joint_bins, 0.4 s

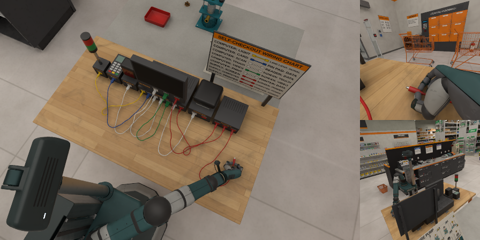R joints -51 50 92 -18 60, 483 588 852, -10 71 -70, 99 13 0, 0, tips 19 34 107, 19 55 108, 6 43 64. Torso joints 569. Base. Camera 299 280 2088, -14 32 -94, 91 41 0

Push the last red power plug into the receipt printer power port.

113 98 135 172 156 0 127 121 132 126 133 133 128 129 127 128 128 128 128
